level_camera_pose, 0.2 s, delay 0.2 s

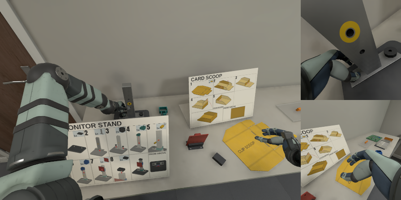R 422 463 261, -37 71 60, 87 3 50, 34, tips 13 16 105, 20 62 105, 5 62 105, -8 34 55. L -163 649 525, 26 97 4, 18 -1 -98, 32, tips 12 -17 104, 20 -62 105, 6 -62 105, -8 -34 55. Base. Head 23 46. Camera 692, 0 72 70, 100 0 0
R605616315463571560587503550034t500500500i500500500m500500500r500500500 L459662381526597504518499402032t500500500i500500500m500500500r500500500 B500500500 E500500

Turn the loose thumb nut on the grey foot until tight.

R605615315463571560587502550034 L454662374526596504518499402032t501500500i500499500r500500499
